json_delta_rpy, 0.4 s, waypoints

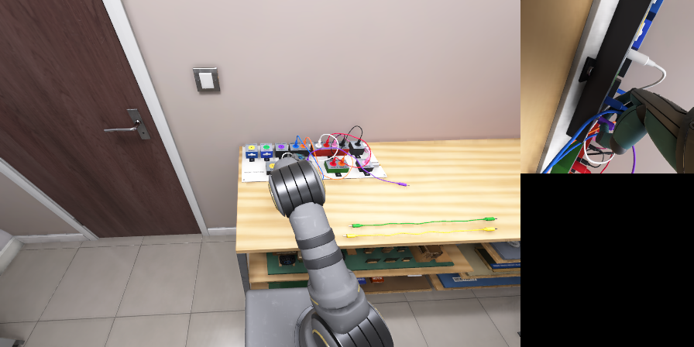R 637 -65 48, 34 -85 -41, 93 36 4, 2, tips 13 27 91, 16 45 93, 6 38 53. Base. Camera 19 156 645, 68 -3 -73, -4 -100 0

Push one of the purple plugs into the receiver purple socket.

{"arm": {"position": {"x": 0.4, "y": -0.5, "z": -7.3}, "rotation": {"roll": -0.2, "pitch": 0.2, "yaw": -0.1}, "grip": 0.00, "thumb": {"thumb_x": 5.0, "thumb_y": 24.0, "thumb_z": -16.0}, "index": {"index_x": 5.8, "index_y": -23.0, "index_z": -21.1}, "middle": {"middle_x": 0.1, "middle_y": 0.2, "middle_z": 0.6}}, "base": {"forward": 0.0, "left": 0.1, "turn_left": 0.0}}
